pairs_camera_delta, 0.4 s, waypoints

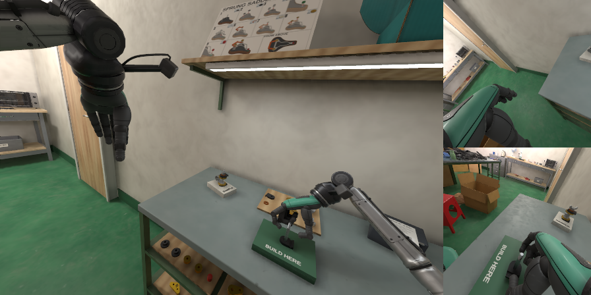R 206 266 453, -27 96 -9, -87 -21 45, 29, tips 16 16 107, 16 78 108, 6 43 74, -10 40 66, -22 39 60. L -229 -1 337, -10 96 27, 51 29 -81, 96, tips 15 12 123, 21 -106 124, 4 -106 125, -13 -107 122, -28 -104 102. Base. Camera 1279, 10 -96 -27

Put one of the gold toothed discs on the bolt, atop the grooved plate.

R: position x=+31 y=-57 z=+36 rotation rx=-1.3 ry=+12.9 rz=+4.1 grip=-1 thumb thumb_x=+0 thumb_y=+0 thumb_z=+0 index index_x=+0 index_y=+0 index_z=+0 middle middle_x=+0 middle_y=+1 middle_z=-1 ring ring_x=+0 ring_y=+0 ring_z=+0 little little_x=+0 little_y=+0 little_z=+0 | L: position x=+0 y=+0 z=+0 | base forward=+0 left=+0 turn_left=+0.0
